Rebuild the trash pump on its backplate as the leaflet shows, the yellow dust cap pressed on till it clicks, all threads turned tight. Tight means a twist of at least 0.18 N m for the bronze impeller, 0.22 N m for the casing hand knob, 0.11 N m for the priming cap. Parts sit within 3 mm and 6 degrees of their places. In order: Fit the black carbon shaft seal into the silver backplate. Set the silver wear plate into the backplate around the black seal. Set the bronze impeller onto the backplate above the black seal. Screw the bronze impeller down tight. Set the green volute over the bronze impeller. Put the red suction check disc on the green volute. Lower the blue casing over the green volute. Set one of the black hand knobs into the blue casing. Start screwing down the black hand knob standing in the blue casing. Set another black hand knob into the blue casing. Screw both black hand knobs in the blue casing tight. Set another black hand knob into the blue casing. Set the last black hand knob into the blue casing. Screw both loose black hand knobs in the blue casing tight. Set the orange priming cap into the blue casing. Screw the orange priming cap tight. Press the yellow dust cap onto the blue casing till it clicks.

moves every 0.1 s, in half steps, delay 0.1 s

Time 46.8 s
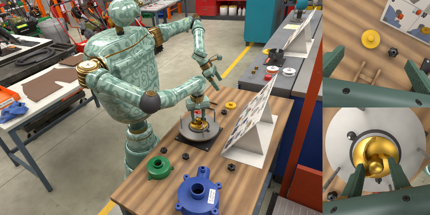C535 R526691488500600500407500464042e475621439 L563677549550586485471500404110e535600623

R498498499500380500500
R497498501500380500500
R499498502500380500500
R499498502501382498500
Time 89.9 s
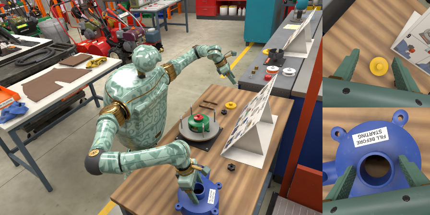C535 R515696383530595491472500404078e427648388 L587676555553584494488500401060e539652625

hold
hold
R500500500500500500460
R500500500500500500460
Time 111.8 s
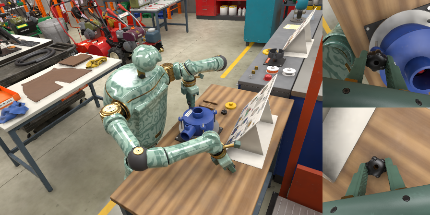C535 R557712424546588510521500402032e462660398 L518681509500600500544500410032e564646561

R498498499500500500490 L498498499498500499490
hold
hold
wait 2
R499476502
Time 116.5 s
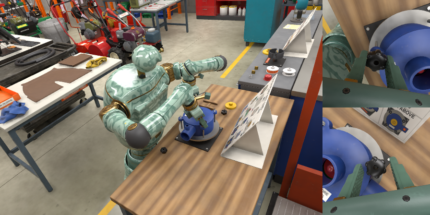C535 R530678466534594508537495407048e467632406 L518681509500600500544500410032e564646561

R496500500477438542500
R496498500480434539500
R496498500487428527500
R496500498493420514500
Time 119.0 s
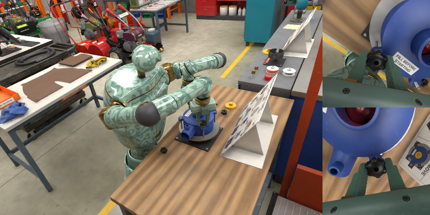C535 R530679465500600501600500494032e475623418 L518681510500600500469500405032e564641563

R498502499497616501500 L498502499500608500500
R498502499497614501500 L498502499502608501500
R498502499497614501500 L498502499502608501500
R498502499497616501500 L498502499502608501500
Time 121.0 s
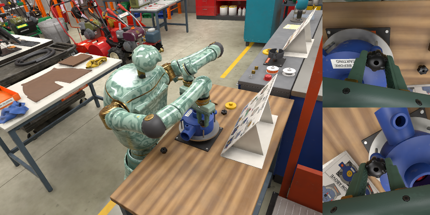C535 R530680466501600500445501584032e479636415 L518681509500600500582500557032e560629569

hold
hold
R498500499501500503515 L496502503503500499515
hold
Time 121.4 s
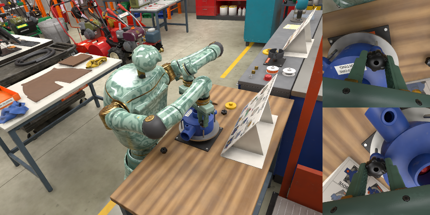C535 R530680466501600500450501587037e479636415 L518681509500600500585500553032e560629569

hold
hold
R499500502500474500500 L500498500498474499500
R499498502500428500500 L502498501498428499500
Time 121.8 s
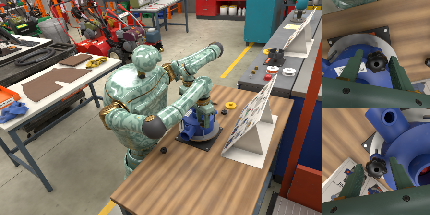C535 R530680465500600500449500586047e479636416 L518682510500600500584500554047e560629568

R500498500500394500500 L502498501500394500500
R500498500500382500500 L500498500500382500500
R498498499502380501500 L498500499500380500500
R497498501502380501500 L499500502500380500500
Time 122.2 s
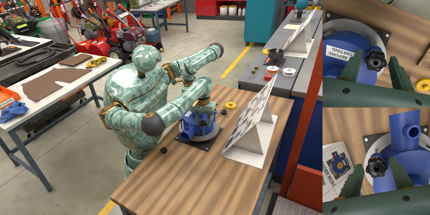C535 R530680466500600500404500529047e478632416 L518681510500600500526500597047e561631568

R497498501501380498500 L499500502500380500500
R497500501501380498500 L500498500498380499500
R498500499502382501500 L498498499499382497500
R500498500502382501500 L497500501501382498500
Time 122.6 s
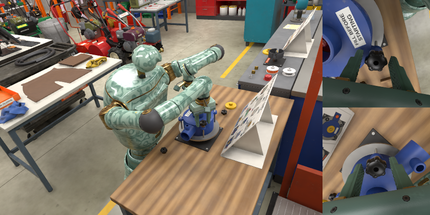C535 R530680465500600500416500446047e477629417 L518681510500600500443500582047e562633567

R500498500500380500500 L497500501500380500500
R500498500501380498500 L500500500498380499500
R498500499501380498500 L500500500498380499500
R498500499502380501500 L497500501500380500500
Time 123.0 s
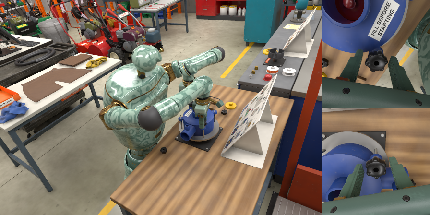C535 R530679465500600500486500401047e476626417 L518682510500600500401500511047e563636566

R500498500500380500500 L498498499500380500500
R499498502500380500500 L500498500500382500500
R499500502502380501500 L500500500501382498500
R500500500502382501500 L497500501501380498500
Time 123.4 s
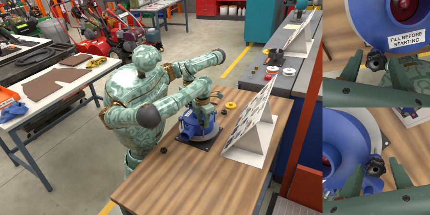C535 R530679465500600500566500425047e475624418 L518681509500600500427500432047e563639565

R500500500502382501500 L497500501499380497500
R500498500501380498500 L499500502498380499500
R499498502501380498500 L500500500498380499500
R497498501500380500500 L500500500500382500500e504530487
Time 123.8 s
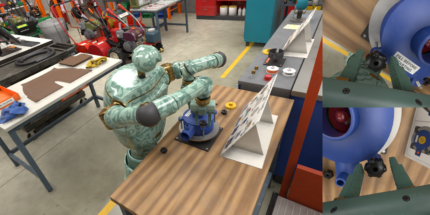C535 R530679465500600500600500501047e475623419 L518682510500600500505500400047e564644563

R500500500502380501500 L500498500500382500500
R500500500502380501500 L500498500500380500500
R500498500500402500500 L499500502500402500500
R497498501500440500500 L497500501500442500500
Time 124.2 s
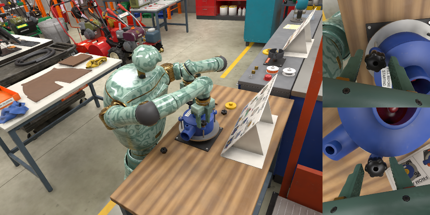C535 R530680465500600500565500576047e474622419 L518681509500600500578500437047e565649560

R499498502500474500460 L497500501500474500460
R499500502500492500460 L498500499500492500460
R499500502500500500460 L500500500500498500460
R497500501500500500490 L500498500500500500490
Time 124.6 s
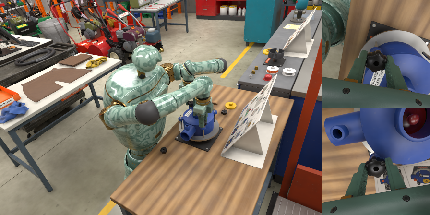C535 R530679465500600500550500587032e474621419 L518682510500600500588500453032e565650560

R498500499500526500490 L500498500500526500490
R498500499500572500490 L500500500500574500490
R498500499500608500500 L500500500500608500500
R498500499498620499500 L500500500500620500500
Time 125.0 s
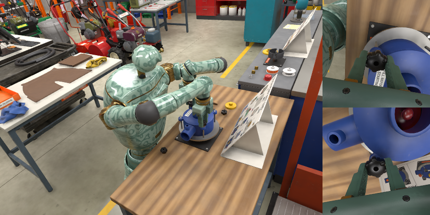C535 R530679465500600500575500566032e474622419 L518682510500600500568500427032e564647561

R497500501498622499500 L500500500502622501500
R499500502497622501500 L500500500502622501500
R500500500497622501500 L500500500502622501500
R500500500497620501500e504510497 L500498500502622501500
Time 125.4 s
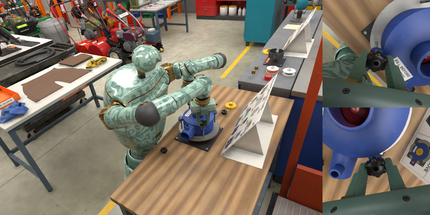C535 R530679465500600500599500484032e475623418 L518682510500600500488500401032e564642564

R500500500497620501500 L499498502502620501500
R500500500497622501500 L499498502502620501500
R500500500497622501500 L499498502502622501500
R500500500499622502500 L499498502502622501500
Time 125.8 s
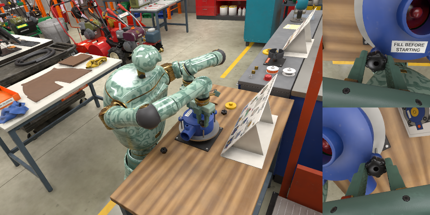C535 R529680465501600501552500414032e475625417 L518682509500600500416500446032e563637566

R500500500499622502500 L499498502503622499500
R500500500499622502500 L499498502503622499500
R501500498499622502500 L499498502503620499500
R501500498499622502500 L499498502501620498500
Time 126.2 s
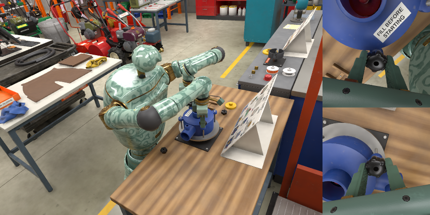C535 R529680466501600500468501405032e476627417 L518682510500600500404500530032e562634567

R501500498499622502500 L499498502501622498500
R501500498499622502500 L499498502503622499500
R501500498499622502500e508522497 L499498502501622498500
R501500498499620502500 L499498502501620498500
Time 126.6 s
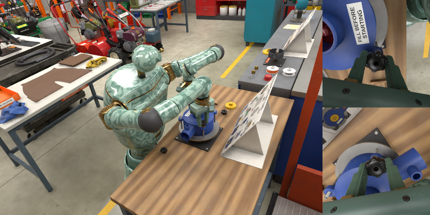C535 R530680466501600500407501464032e477630416 L518682510500600500461500592032e561632568

R501500498499620502500 L500498500501620498500
R499500497499622502500 L500498500501622498500
R499500497499622502500 L500498500500622500500
R499500497499622502500 L500498500500622500500
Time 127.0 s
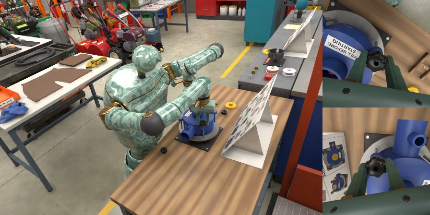C535 R530680466501600500412501548032e478634416 L518682510500600500546500589032e560630569

R499500497499596502500 L500498500501596498500
R498500499501550503500 L500498500501548498500
L500498500500514500500
hold
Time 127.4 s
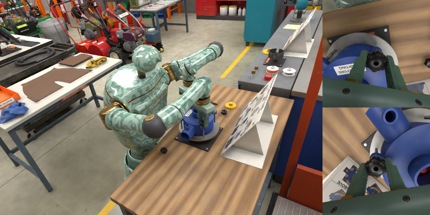C535 R530680466501600500450500587032e479636416 L518682510500600500585500553032e560629569

hold
hold
R498500499502500501515 L500498500501498498515
hold
L500498500500500500500
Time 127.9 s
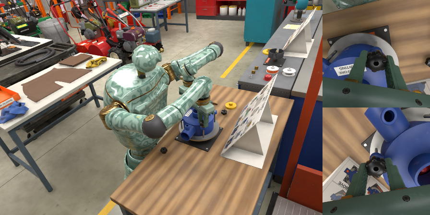C535 R530680466501600500450500587047e479636415 L518682510500600500585500553047e560628569

R497498501499500502500
R499498502499474502500 L499500502500474500500
R500498500500428500500 L497500501500428500500
R500500500500394500500 L497500501500394500500
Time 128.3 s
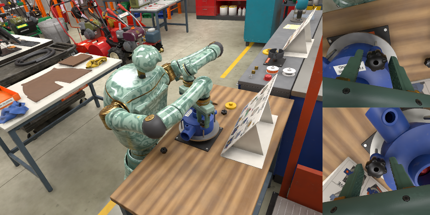C535 R530680466500600500439500579047e479635416 L518682510500600500577500563047e560629569

R497498501501382498500 L499500502500382500500
R497498501502380501500 L499498502500382500500
R497498501502380501500 L497498501499380497500
R500498500500380500500 L498500499499380497500
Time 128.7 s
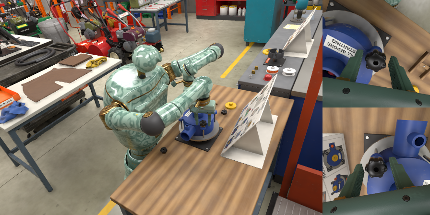C535 R530680465499600500400499507047e477631416 L518682510500600500505500600047e561631568

R500500500501380498500 L499500502500380500500
R500498500501382498500 L499500502500380500500
R497500501502382501500 L500500500498380499500
R498498499500380500500 L498498499498382499500
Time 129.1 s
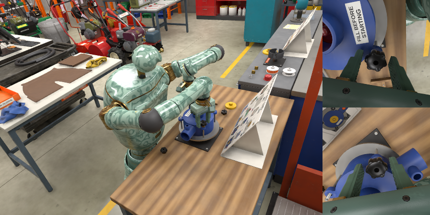C535 R530680465500600500429500430047e476628417 L518682510500600500427500568047e562634567

R500498500500380500500 L497498501500382500500
R498498499500380500500 L497500501500380500500
R497498501502380501500 L500500500500380500500
R500500500502380501500 L500500500501380498500
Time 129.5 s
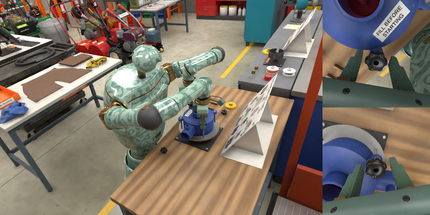C535 R530680465500600500508500400047e476625418 L518682510500600500401500489047e563637566

R500500500502380501500 L500498500501380498500
R500498500501380498500 L498498499498382499500
R499498502501382498500 L497500501498382499500
R499498502502382501500 L497500501500380500500
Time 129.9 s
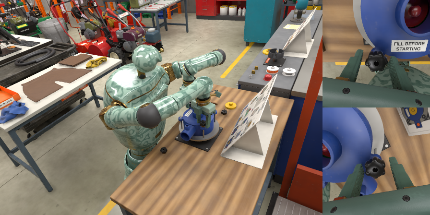C535 R530680465500600500581500441047e475624418 L518682509500600500443500418047e563640565

R500500500502380501500 L500500500501380498500e504524487
R500500500502380501500 L500500500501380498500
R497500501500380500500 L499500502500380500500
R499498502500380500500 L499498502498382499500
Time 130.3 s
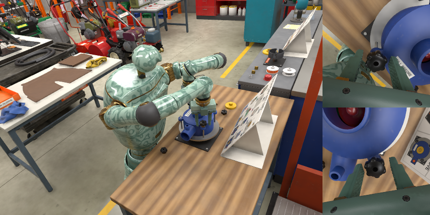C535 R530680465500600500597500522047e475622419 L518682509500600500526500403047e564645562

R500498500500380500500 L500498500498382499500
R500498500502402501500 L498500499500402500500
R497500501502440501500 L498500499500440500500
R499500502500474500460 L499500502500474500460
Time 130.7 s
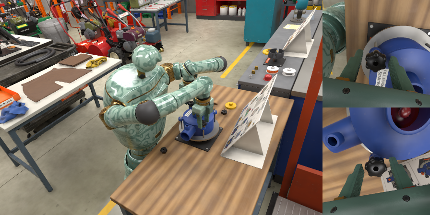C535 R530680465500600500555500583047e475622419 L518682509500600500585500447047e565649560

R499498502500492500460 L499500502500492500460
R499498502500498500460 L499500502500498500467
R500498500500500500490
R500498500500528500490 L500500500500526500500
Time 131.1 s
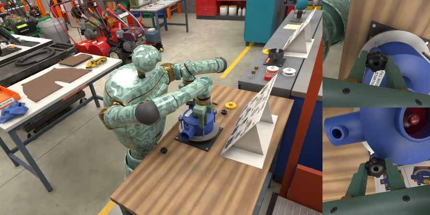C535 R530680465500600500549500587032e475621419 L518682510500600500588500453032e565649560

R498498499500574500490 L500500500502574501500
R498498499498608499500 L500500500502608501500
R500498500498618499500 L500500500502620501500
R500498500498620499500 L499500502502622501500
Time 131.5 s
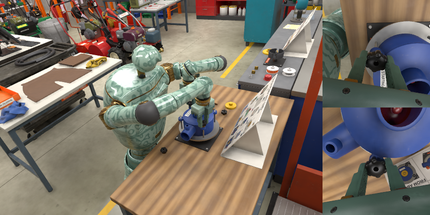C535 R530680465500600500588500548032e475622419 L518682510500600500551500414032e564645562

R500498500498622499500 L499500502502622501500
R500498500497622501500 L499500502502622501500
R500498500497622501500e504510497 L497500501502620501500
R500498500497622501500 L497498501503620499500
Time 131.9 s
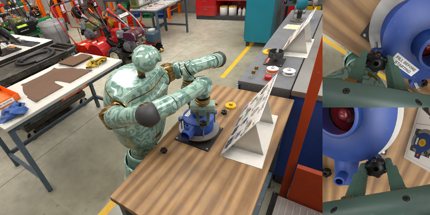C535 R530680465500600501593500464032e475624418 L518682509500600499466499406032e563640565

R500498500497622501500 L499498502503622499500
R502498501497622501500 L499498502503622499500
R502498501497622501500 L499498502503622499500
R502498501497620501500 L499498502503622499500
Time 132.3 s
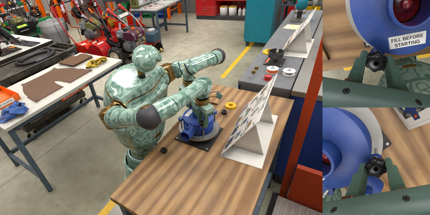C535 R529680465500600501532500405032e475626417 L518682509500600499406500465032e563636566

R503498499497620501500 L499498502501622498500
R503498499497622501500 L499498502501620498500
R503498499497622501500 L499498502501620498500
R501498498497622501500 L499498502501622498500
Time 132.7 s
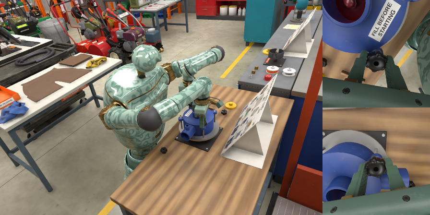C535 R529680466501600501448501414032e476628417 L518682510500600500413500549032e562633567

R501498498499622502500 L499498502501622498500
R501498498499622502500 L499498502501622498500
R501498498499622502500 L499498502501622498500
R501498498499622502500e507518499 L499498502501620498500
